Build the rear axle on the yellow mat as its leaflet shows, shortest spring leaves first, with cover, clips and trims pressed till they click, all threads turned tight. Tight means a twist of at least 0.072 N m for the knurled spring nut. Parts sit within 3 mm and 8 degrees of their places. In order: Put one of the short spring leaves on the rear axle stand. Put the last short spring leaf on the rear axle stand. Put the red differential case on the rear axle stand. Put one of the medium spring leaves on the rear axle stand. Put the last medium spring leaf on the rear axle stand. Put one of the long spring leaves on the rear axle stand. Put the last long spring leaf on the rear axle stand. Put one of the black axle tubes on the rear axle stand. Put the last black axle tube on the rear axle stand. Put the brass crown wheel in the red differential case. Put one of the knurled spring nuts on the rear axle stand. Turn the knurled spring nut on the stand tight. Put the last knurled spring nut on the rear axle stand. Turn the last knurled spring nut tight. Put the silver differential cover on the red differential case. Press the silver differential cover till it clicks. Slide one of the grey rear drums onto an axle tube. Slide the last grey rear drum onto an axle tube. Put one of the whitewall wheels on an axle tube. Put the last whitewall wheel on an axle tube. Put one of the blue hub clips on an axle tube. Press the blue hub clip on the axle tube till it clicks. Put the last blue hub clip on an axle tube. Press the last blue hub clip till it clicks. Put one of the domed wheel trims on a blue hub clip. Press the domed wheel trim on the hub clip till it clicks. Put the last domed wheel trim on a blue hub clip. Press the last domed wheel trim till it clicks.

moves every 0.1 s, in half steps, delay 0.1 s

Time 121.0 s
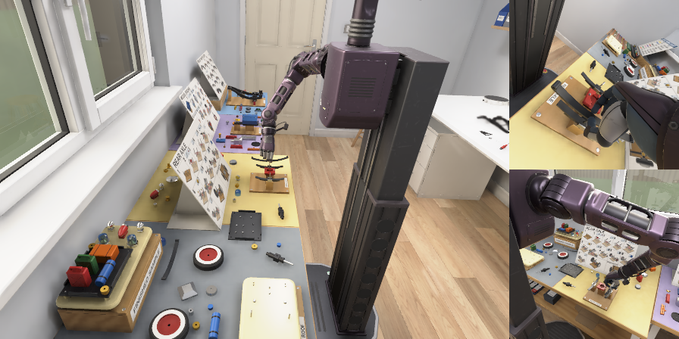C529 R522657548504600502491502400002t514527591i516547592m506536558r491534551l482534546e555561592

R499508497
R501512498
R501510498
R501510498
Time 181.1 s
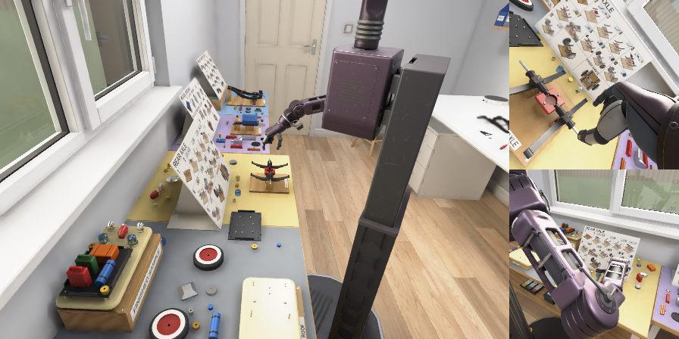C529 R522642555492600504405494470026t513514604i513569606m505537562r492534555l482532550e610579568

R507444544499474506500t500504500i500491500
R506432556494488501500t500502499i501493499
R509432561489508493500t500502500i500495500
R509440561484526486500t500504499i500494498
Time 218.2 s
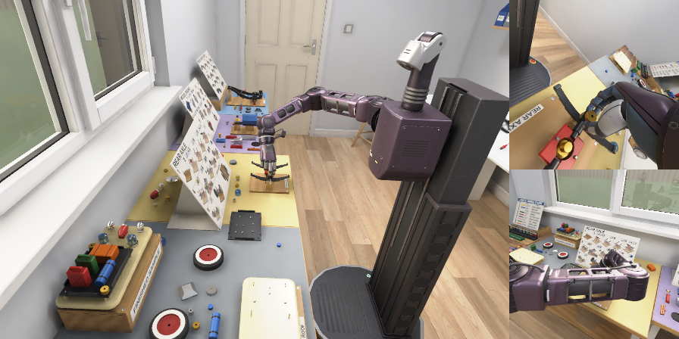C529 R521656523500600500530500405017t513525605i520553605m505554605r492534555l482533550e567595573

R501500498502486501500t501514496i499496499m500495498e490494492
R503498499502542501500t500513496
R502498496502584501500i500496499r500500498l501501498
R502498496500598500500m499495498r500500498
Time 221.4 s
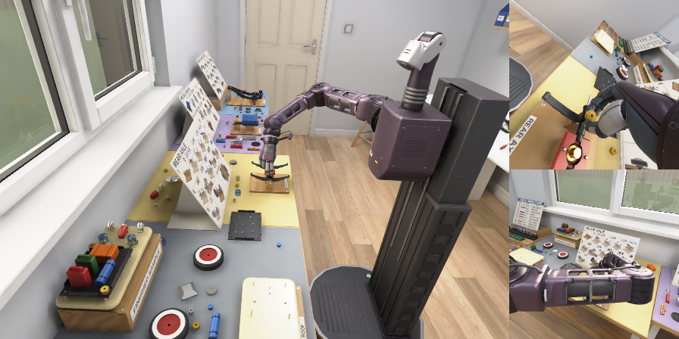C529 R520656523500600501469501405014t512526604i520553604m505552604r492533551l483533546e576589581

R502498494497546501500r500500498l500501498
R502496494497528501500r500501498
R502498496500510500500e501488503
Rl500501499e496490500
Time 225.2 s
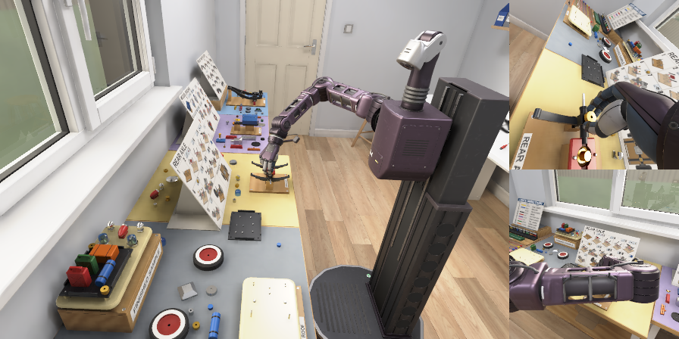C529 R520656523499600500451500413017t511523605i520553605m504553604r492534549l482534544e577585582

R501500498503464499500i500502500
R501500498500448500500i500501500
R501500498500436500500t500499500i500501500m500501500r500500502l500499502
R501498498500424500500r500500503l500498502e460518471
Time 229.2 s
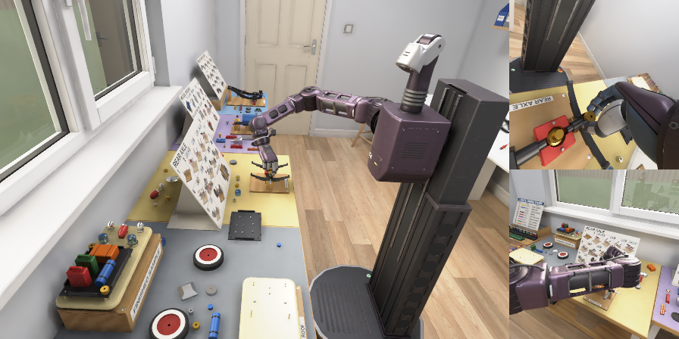C529 R520656523500600500549500413015t514525604i520553605m505553605r492534555l482533549e562592569

R503498499500572500500r500500497l501500498
R503498497499588502500t501513496i499494498m499496499r500500498l500500498
R503498497499590502500t502513496m499495499r500500498l500500498e553480546
R502498496499582502500r500500498l500500498
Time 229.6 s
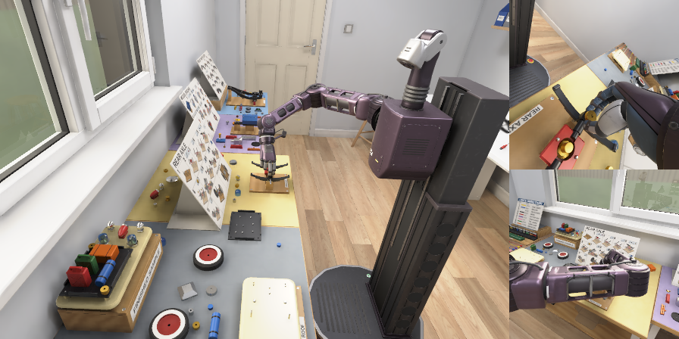C529 R521656523500600501494501400013t512526604i520552605m505552604r492534552l482533547e572589578

R502498496500572500500r500500498l500500498
R502498496500558500500r500500498
R502498496497544501500
R502498496497524501500t503514496r500501498l500501498
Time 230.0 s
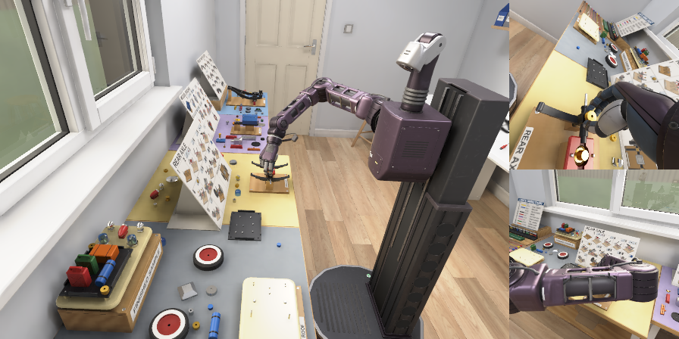C529 R521656523500600500452500412013t512526604i520552605m505552605r492533550l482533545e577585581

hold
hold
hold
R500498496503500499500t501507498i500497499m500498499
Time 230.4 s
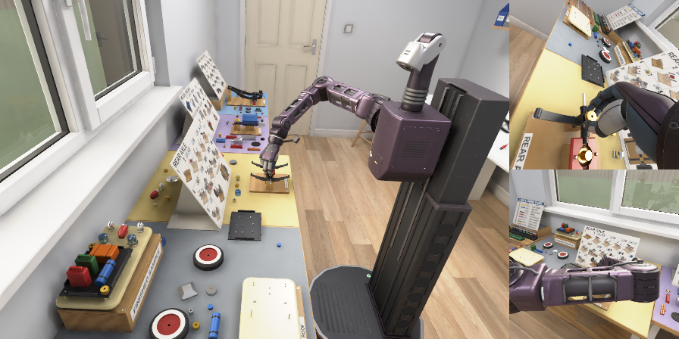C529 R521656523500600500449499414013t512526604i520552605m505552605r492534548l482534543e577584582

R500498496503502499500t499500500i500499500m500499500
R502498496502498501500t500498500i500502500m500502500
R502498496502492501500t500497500i500504500m500504500
R501500498500478500500i500504500m500504500
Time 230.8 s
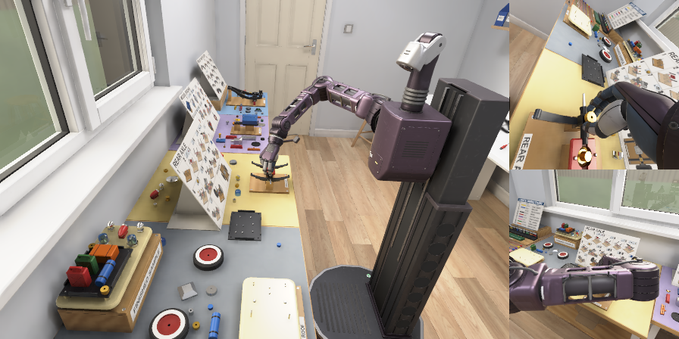C529 R521656522500600501450501413018t512523605i520553605m505554605r492534548l482534543e577584581

R500500500500462500500i500502500
R500500500501448498500
R501500498501438498500i500501500m500501500r500499502l500499503e470518479
R501500498500424500500r500499505
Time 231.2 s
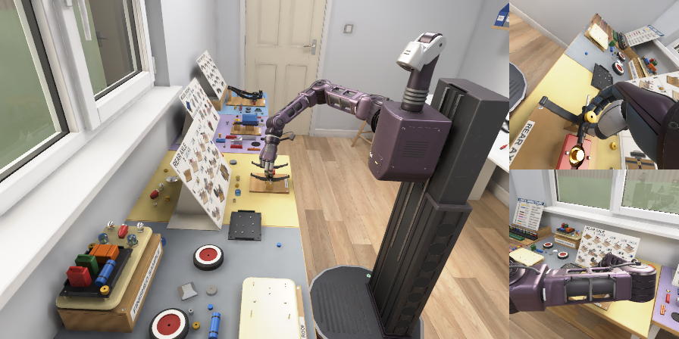C529 R521656523501600501484501401021t512522605i520555605m505556605r492534548l482534544e573588579

R501500498500416500500t501505500i500497501m501496500r499500507l500499506
R501500498500412500500e449510455
R501498498500418500500i500496500
R502498496502448501500t500504498i500500499m500500499
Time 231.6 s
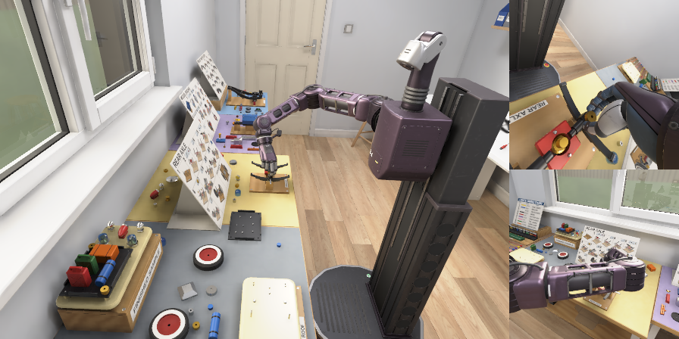C529 R520656523500600500543500410016t513524605i520553606m506553605r491534555l482533549e563591570

R501500498502488501500t500509497i499499499m500499499r500500498l500500499
R501498498502536501500t500514495i499497498m499497498l501500498
R503498499502572501500
R503498497502588501500i499495499m500496499r500500498l501501498e552484547
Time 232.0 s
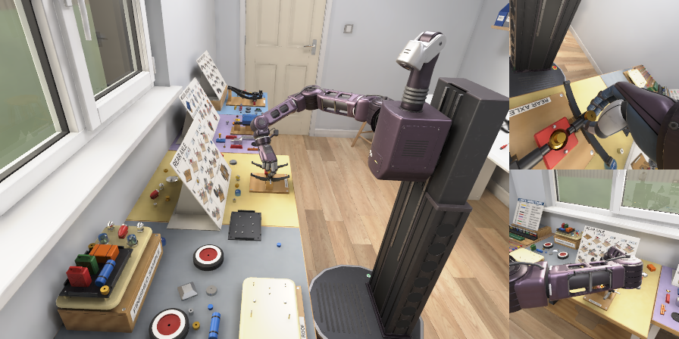C529 R520656523500600501527501404014t512526604i520553604m505552604r491534553l482533548e566591573

R502498496499590502500t502512497r500500498l501500498
R502496496499580502500m500496499r500500498l500500498
R502496496499570502500r500500498l500500498
R502498496499558502500r500500498l500500498e521472513
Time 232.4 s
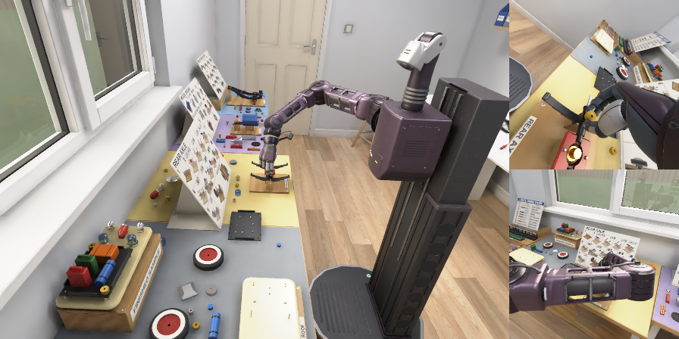C529 R520656523500600501468501405014t512526604i519552605m505552604r492534551l482533546e575587580

R502498496499544502500
R502498494499526502500r500501498l500501498
hold
R502498496500500500500
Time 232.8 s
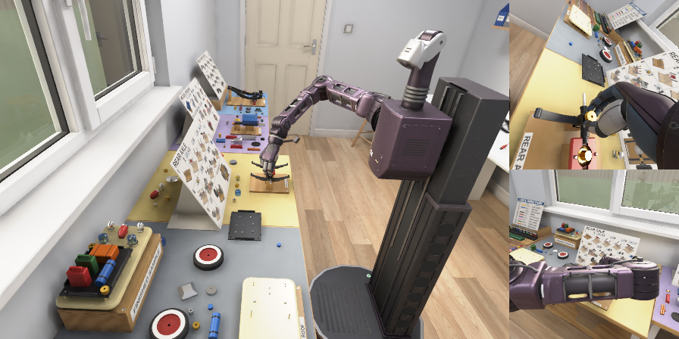C529 R521656523500600500448500414014t512526604i519552605m505552604r492535549l482534543e577583581

Rt503513496r500501498l500501499
hold
Rt503510497i500497499m500498499r500501499
Rt501503500i500499500m500499500r500500501
R502498496502500501500t500499500i500501500m500501500l500499501
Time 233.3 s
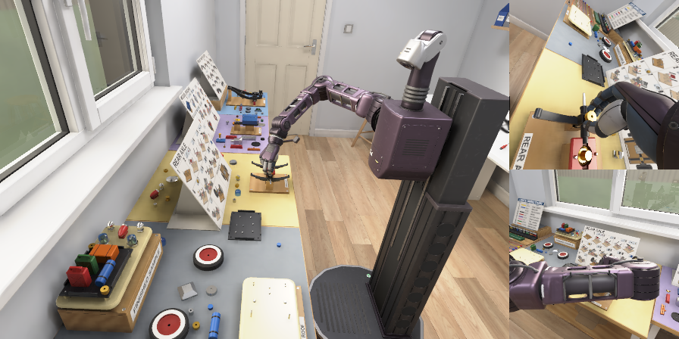C529 R521656523500600500449500414014t512525604i519552605m505552604r492536547l482535542e577583581

Rt500497500i500503500m500503500
R502498496500492500500i500504500m500503500
R501500498500478500500i500503500
R500500500500464500500t500499500
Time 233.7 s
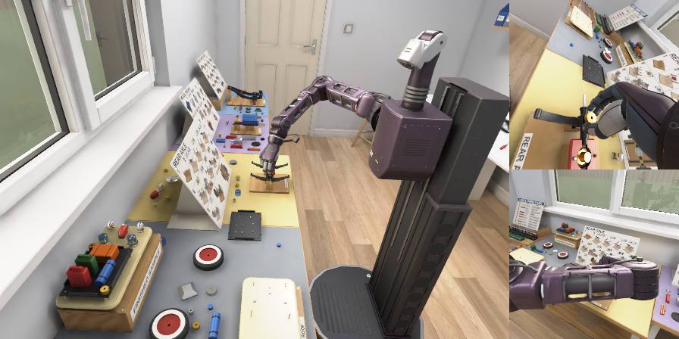C529 R521656522500600501455500411021t512522604i519556605m505555605r492535548l481534543e576584581

R500500500500450500500
R501500498501436498500t500499500m500501500r500499502l500500501
R501500498501424498500i500501500r500499504l501499503
R501500498500414500500t501505500i501496500m501496500r500499507l501499507
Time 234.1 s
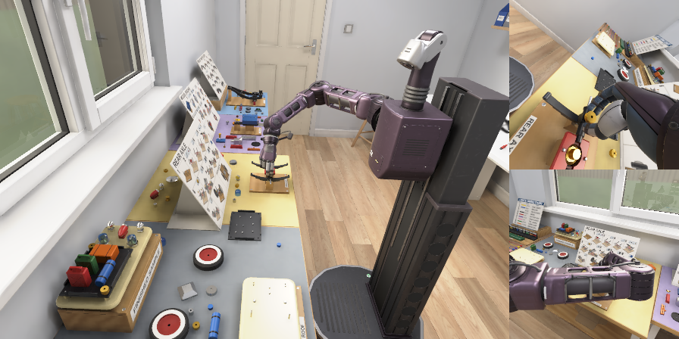C529 R521656523501600501498501400022t512521604i519556605m505556605r492534550l482534545e571589577

R501500498500410500500m501496500e449510455
R501498498500416500500
R499498497502450501500t500504499i500501500m500501500
R501498498502490501500t500508497i499499499m499499499r500500498l500500498
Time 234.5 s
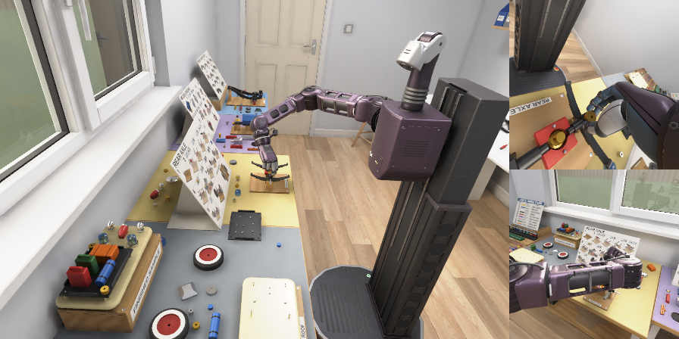C529 R520656522500600500550500413016t513524605i520553605m506553605r492534556l482533550e562592569

R503498499502536501500t500513495i499496498m499497498
R503498499502572501500t500510497i499497499r500500497l501500498
R503498497502588501500t501511497l501500498e554486548
R502498496499590502500i499497499r500500498
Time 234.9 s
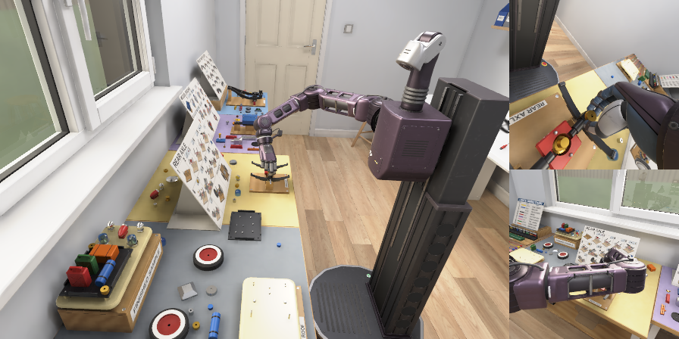C529 R520656523500600502510501400014t512526604i520553604m505552604r492534553l483533548e569590576

R502498496499580502500t502512497i499496499m500496499r500500498l500500498e541478532
R502496496499570502500r500500498l500500498
R502496496499556502500i500496499r500500498
R502498496499544502500t503512496m500496499r500500498l500500498
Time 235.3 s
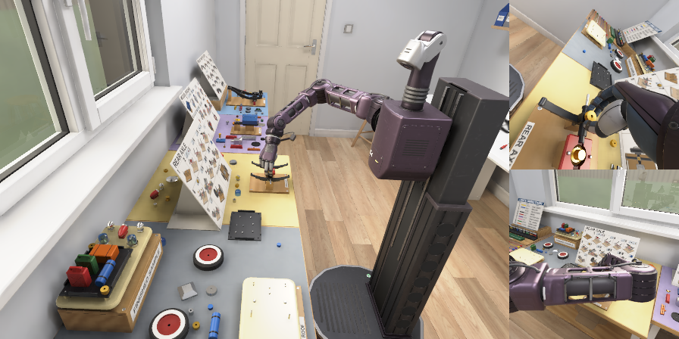C529 R520656523500600501459501409014t512526604i519552604m505552604r492534550l482533546e576586581

R502498494500526500500r500500498
Ri499496499r500501498l500501498e502492501
R502498496500500500500
hold
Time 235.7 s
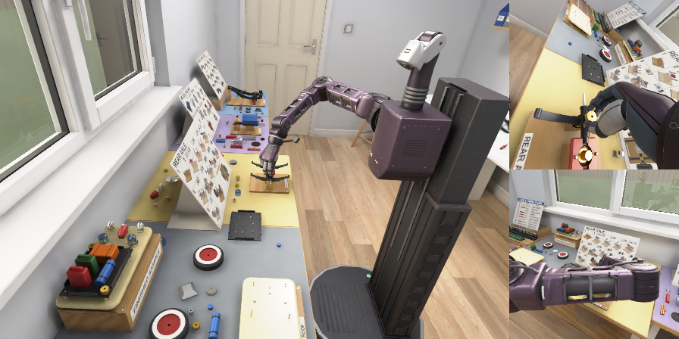C529 R521656523500600500449500414014t512526604i520552604m505552604r492534548l482534543e577584581

hold
R502498496500500500500t502510497i500497499l500501500
Rt501503500i500499500m500499500l500501500
R502498496502498501500t500499500i500501500m500501500l500499500
R502498496502492501500t500497500i500503500m500503500l500499500
R501498498500478500500i500503500m500503500
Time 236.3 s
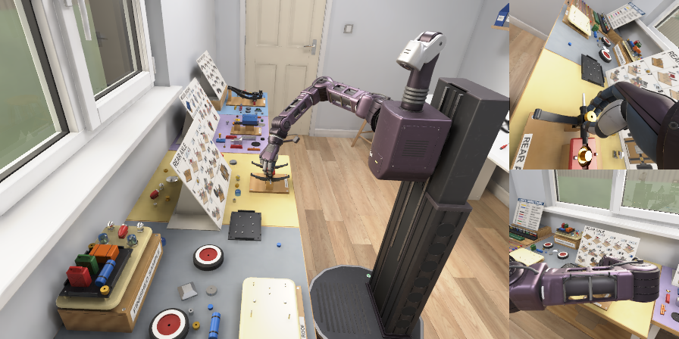C529 R520656522500600500449500414016t512524605i520553605m505552605r492535548l482534543e577584581

R501500498500462500500i500502500
R500502500500448500500
R501500498500438500500e475516483
R501500498500426500500m500501500r500500501l500500501
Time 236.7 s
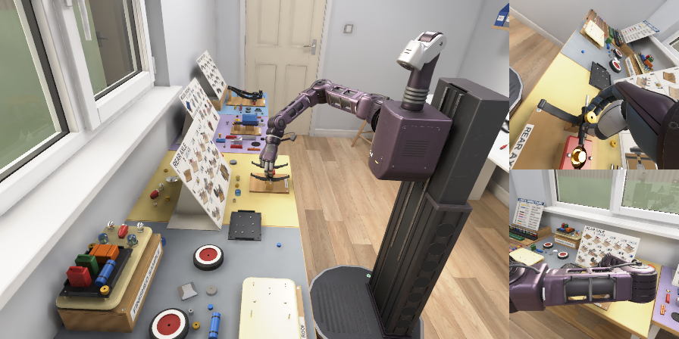C529 R520656522500600500477500403020t512522604i520555605m505555605r492535548l482534543e573588579

R501498498502414501500t500505501i500498501m500497501r500499508l500499507
R501500498502410501500
R501500498500416500500t500502500i500499500m500499500e447504450
R501500498501448498500t501504498m500500499r499500501l501500501
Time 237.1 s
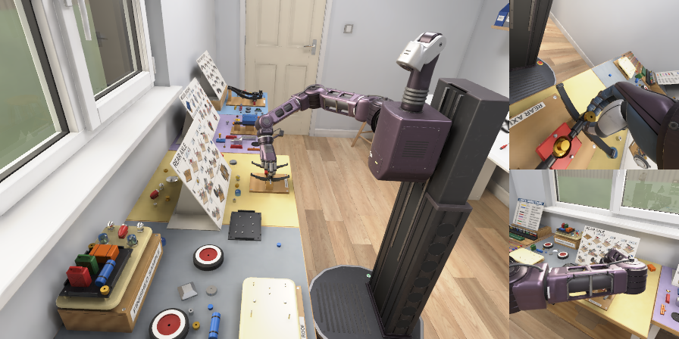C529 R521656523499600500537500407017t512524605i520554606m505553606r492533555l482532549e563591570

R501498498503490499500t500503499i500498500m500499500
R503500499502536501500t500504499i500501500m501500500
R503498499501572503500t500509498i500498499m500497499
R503498499502588501500t502514496i499496498m500495498r500500498l500500498
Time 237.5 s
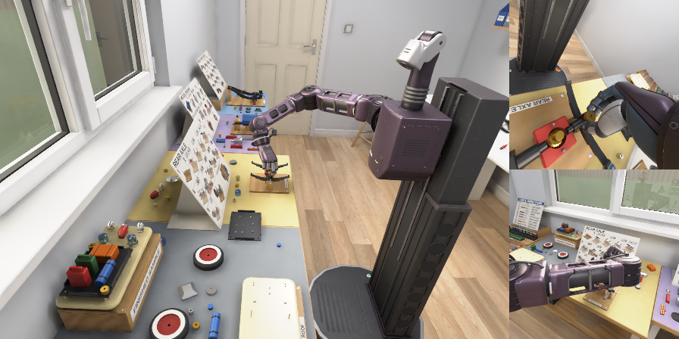C529 R520656523500600500534500406016t512524605i520553605m505553605r491533555l482533550e566591573

R503498497500590500500t503516496i499494499m500494498e552484543
R503498497499580502500t503514496i499494499r500500497l501500498
R503498497499570502500l501501498
R504498495497558501500t503513496r500500498
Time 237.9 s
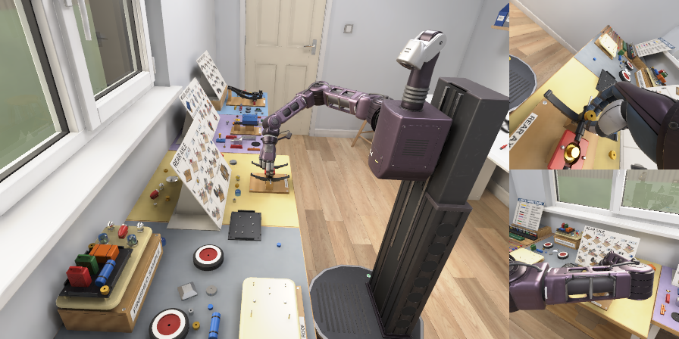C529 R520656523500600501474501403013t511526604i520553605m506552605r491533553l482533548e575587580

R502498494497546501500t503511497i500496499m499496499r500500498l500500498
R502498494500526500500t503510498i500497499m499497499r500500498l500500498e504480502
R502498494500510500500t503509498i500498499m500498499r500500498
Rt503507498i500499499m500499499r500501498
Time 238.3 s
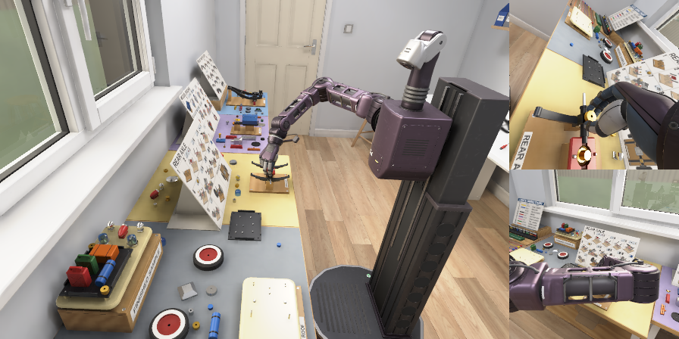C529 R520656523500600500449500414014t511526605i520552605m505552605r492533550l482533545e577584581

Rt504506498r500501499l500501499
R501498498t504505499i499500500r500502500l500501500
Rt503505499m500499500r500501501l500500501
hold
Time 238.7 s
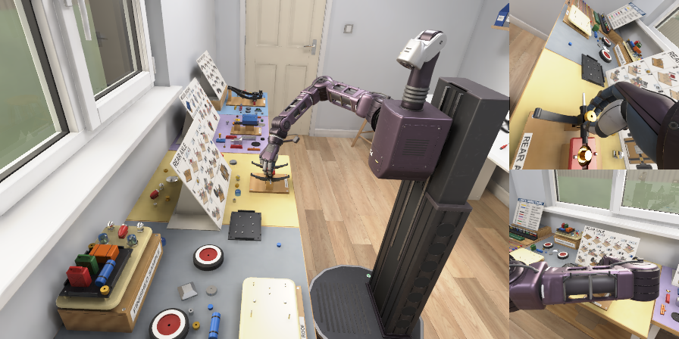C529 R520656523500600500449500414015t512525605i520553605m505552605r492535549l482534545e577584581

Ri500499500r500500501l500500502
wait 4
Rt501505499r500500501
Rt500502500
R502498496t500499500i500501500m500501500r500500499
Rt500498500i500503500m500503500r500500499
R503500497500494500500t500496500i500505500m500505500
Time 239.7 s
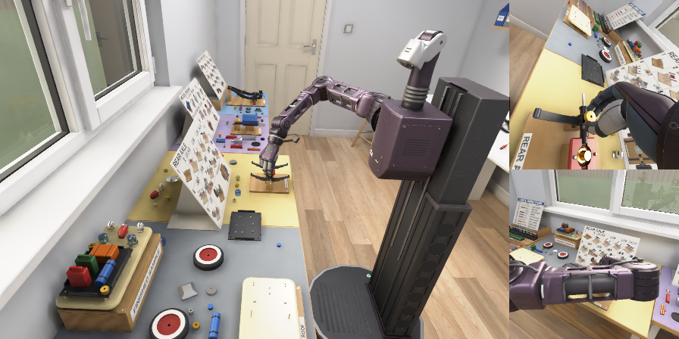C529 R520656523500600500449500414018t512523605i520554605m505553605r492535551l482534547e577584581

R503500497500478500500i500502500
R501500498500462500500i500501500r500500501
R501500498500448500500t501500500r500500502l500500501
R501500498500438500500l501499502
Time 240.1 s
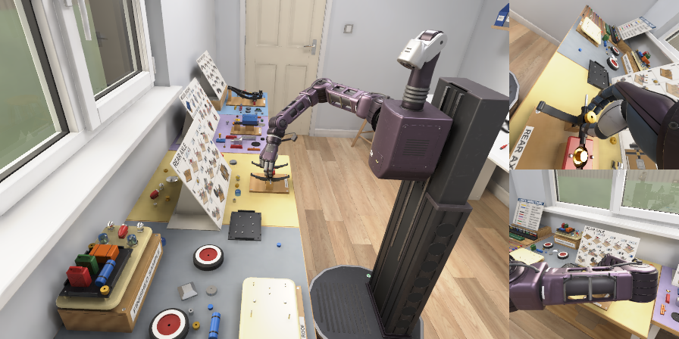C529 R521656522500600500472500404024t512520605i520557605m505557605r492535551l482534547e575587580

R501498498500426500500r500500502l501499502
R501498498500416500500t500506499i500496500m500495500r500499503l501499502e450512460
R501500498502410501500r500499503
R499500497502416501500i500496500l500500501
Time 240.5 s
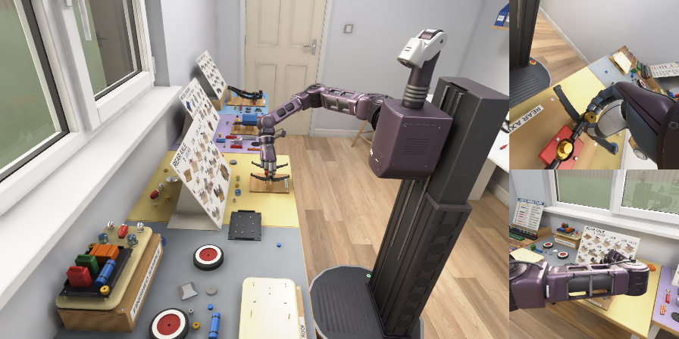C529 R521656523500600500529500404018t513524605i520554605m505554605r492534555l482533549e566590573

R501500498500448500500t500505499i500500499m500499499
R501498498500490500500t500509497i500498499m500498498r500500498l500500499
R503500499502536501500t501514496i499496499m500496498l500500498
R503500497502572501500r500500497l501500498e541488543
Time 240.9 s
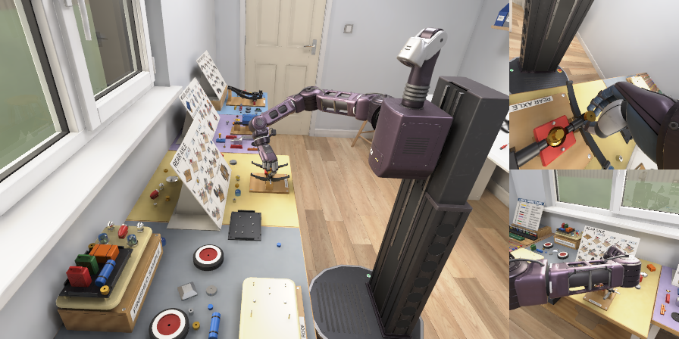C529 R520656523500600500541500409014t513526604i520553605m505552604r492534554l482533549e564592571

R503498497502588501500i499495499l501500498
R503498497500590500500r500500498l501500498
R502498496498580499500r500500498l500500498
R502498496499570502500r500500498l500500498e531476524
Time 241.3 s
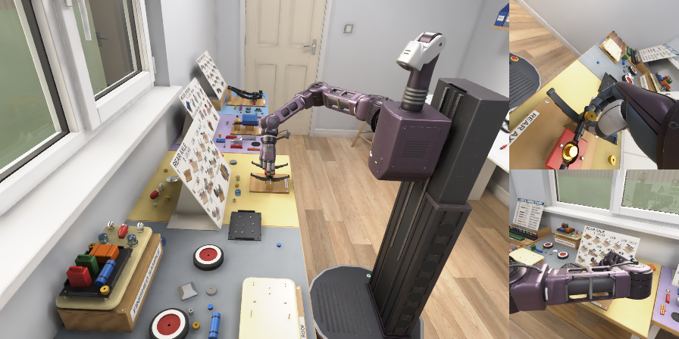C529 R520656523500600500480501402013t512526604i519552605m505552604r492534551l483533546e574588579

R502498496499558502500t503513496r500500498l500500498
R502498496499544502500
R502498494500526500500r500501498l500501498
R502498494500510500500
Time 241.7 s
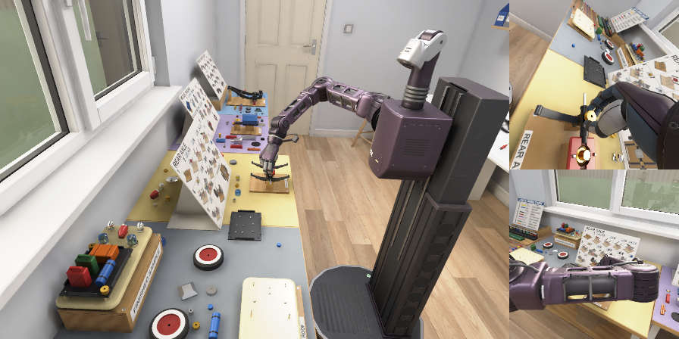C529 R521656523500600500450500414013t512526604i519552605m505552604r492534549l482533544e577584581

hold
hold
R502498496r499501499l500501499
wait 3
Rt503511497i500496499r500501499
Rt501505499i500498499m500499499
Rt500499500i500501500m500501500r500499500
R502498496502494501500t500497500i500503500m500503500r500499501
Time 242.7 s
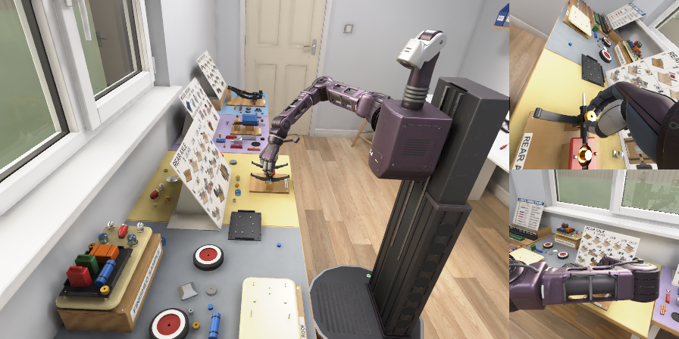C529 R520656523500600500449500414014t512525604i520552605m505552604r491536547l482535542e577584581

R502498496502478501500i500503500m500503500
R501500498500462500500
R501500498500448500500
R501500498500438500500
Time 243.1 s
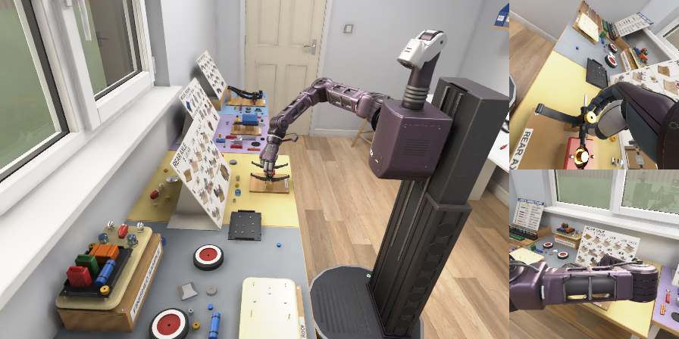C529 R521656522500600500466500406020t512523604i520555605m505555604r491535548l482535543e575587580

R501500498500424500500t500499500m500501500l500500501
R501500498500414500500t501504500i500497501m500497501r500499508l500498508e450514460
R501500498500410500500
R499498497500416500500i500497500
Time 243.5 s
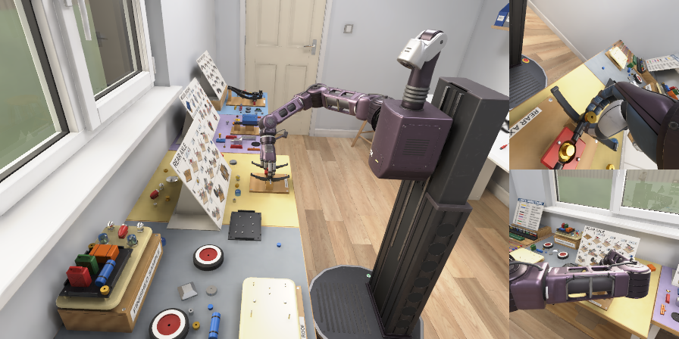C529 R521656523500600500522500402018t512523604i520554605m505554605r492534552l482533547e566591573

R501500498502448501500t500504499i500500499m500501499r500500501l501500501
R501500498502488501500t500508498i500498499m500499499r500500498l501500498
R503498499502536501500t501513496i499496498m500497498
R503498497502572501500r500500497l501500498e544488544
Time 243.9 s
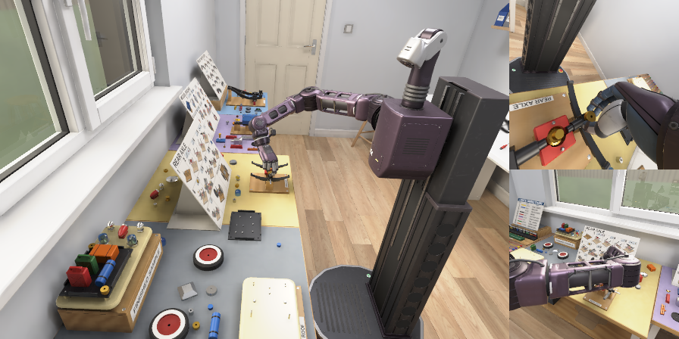C529 R520656523500600500547500412015t513525604i520553605m505553604r492534554l482533549e564592571

R503498497500590500500t501513496i499495498m500496498l501500498
R502498496500590500500m500496499r500500498e552478543
R502498496499580502500i500495499r500500498l500500498
R502498496499570502500r500500498l500500498
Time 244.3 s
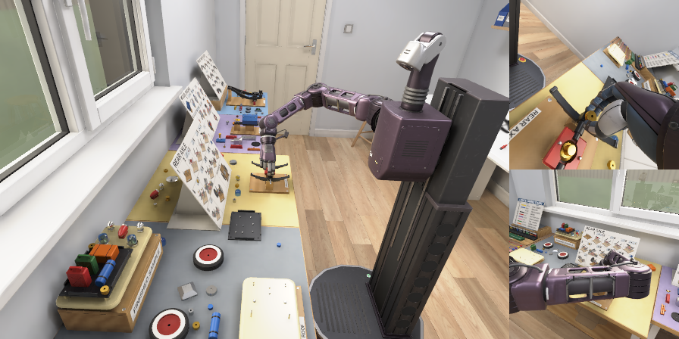C529 R521656523500600501486501401014t512526604i519552604m505552604r492534552l483533547e574588579

R502496496499556502500t503513496r500500498
R502496496500544500500
R502498496500526500500r500501498l500501498
hold
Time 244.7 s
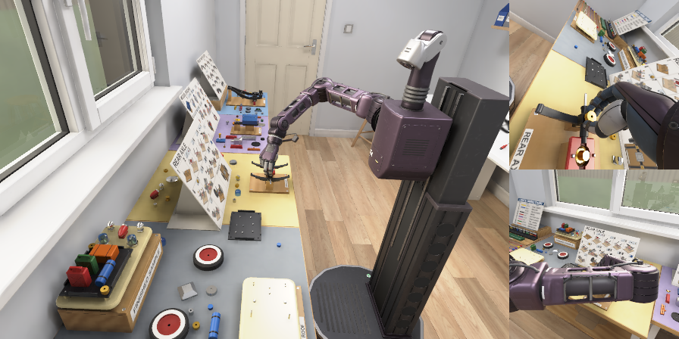C529 R521656523500600500450500413013t512526604i520552605m505552604r492533550l482533545e577584581

hold
hold
R502498496500500500500t502507498i499498499m500498499
Rt499500500i500499500m500499500
Rt500498500i500502500m500502500
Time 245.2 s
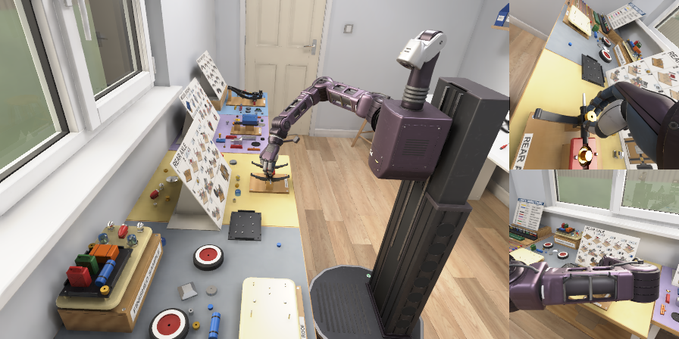C529 R521656523500600500448500414015t512525604i520552605m505552604r492534548l482534543e577584582

R501498498502492501500t500497500i500503500m500504500
R501498498502478501500i500503500m500503500
R501500498500462500500
R501500498500448500500i500502500m500501500r500500502l500500501
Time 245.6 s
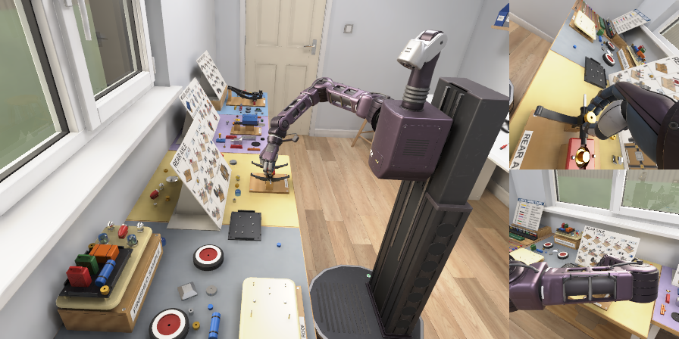C529 R521656522500600500462500408020t512522604i520555605m505555605r492534548l482534543e576586581

R501500498500438500500r500500503l500499503e475514483
R501500498500424500500i500502500m500502500
R499498497502416501500t501505501i500497501m500496501r500500506l500499506
R501498498502410501500i500497501m500496501
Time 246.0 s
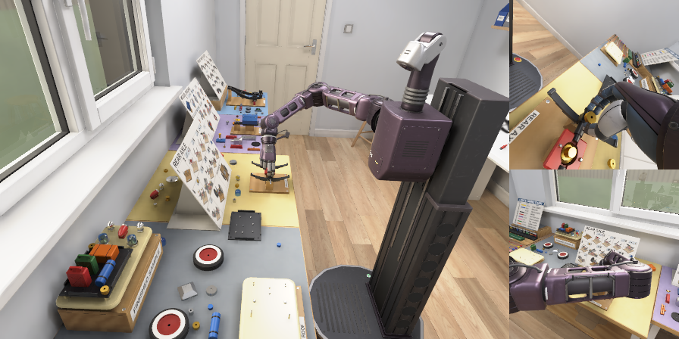C529 R521656522500600500514500401021t512522604i520556605m505556605r492534552l482533547e569590575

R501500498500416500500t501504500i500496500e447508450
R501500498500448500500t500504498i500500499m500500499r500500501
R501500498502490501500t499503499i500499500m500499500
R503500499502536501500t499504499i500499500
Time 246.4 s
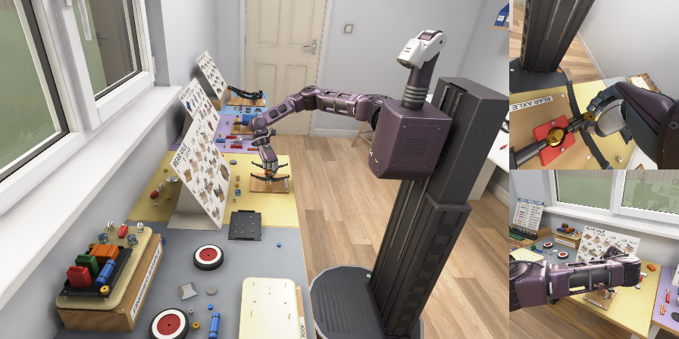C529 R520656522500600500549500413017t514524605i520553605m505553605r492534556l482533550e562591569

R503500499502572501500t499506499m500498500l500500499
R503500499500588500500t500510497i499497499m500496498r500500498l501500498e554484548
R503498497500588500500t502515495i499495498m500494497
R502498496500580500500t503514496r500500497l501500498
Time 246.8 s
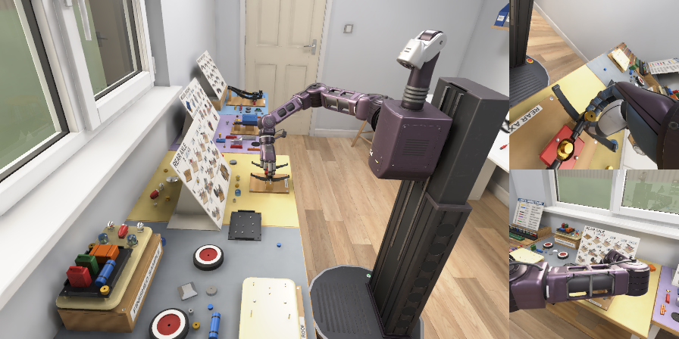C529 R520656523500600501494501400014t511526604i520552605m505552605r492534554l482533549e572589578

R502498496499570502500t504514496i499495498l501500498
R502496496499558502500m500494498r500500498
R502496494497546501500r500500498l500500498e514476508
R502496494497526501500
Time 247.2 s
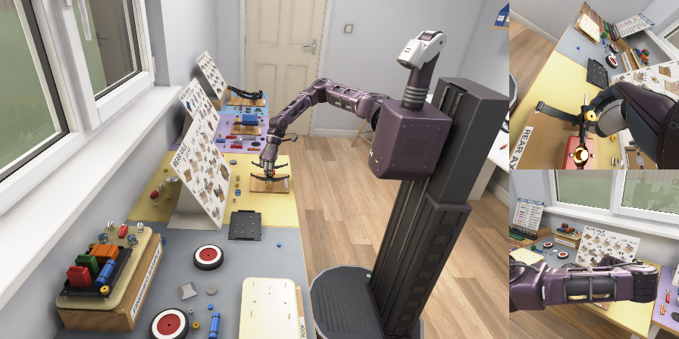C529 R520656523500600500452500412013t512526604i520552605m505551605r492534552l483533547e577584581

Rr500500498l500500498
hold
Rr500500498l500501498
R502498496
hold
Rt504514496r499501499l500501499
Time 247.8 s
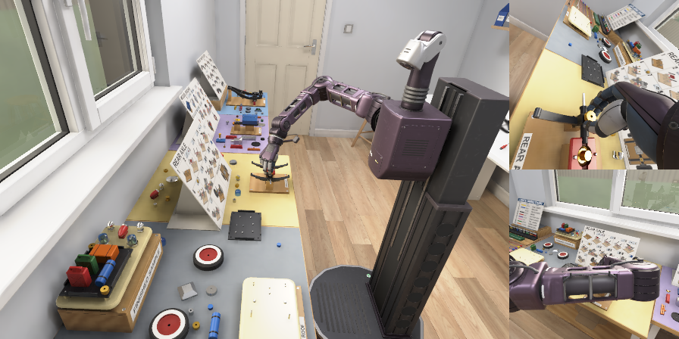C529 R520656523500600499449499414013t512526604i520552604m505551605r492534549l482534544e577584581

hold
Rt504512496i499496499m500495498r500501499
R503498497502502501500t501505499i500498500m500498499r501500500
R504498495503502499500t500499500i500501500m500501500l500499501
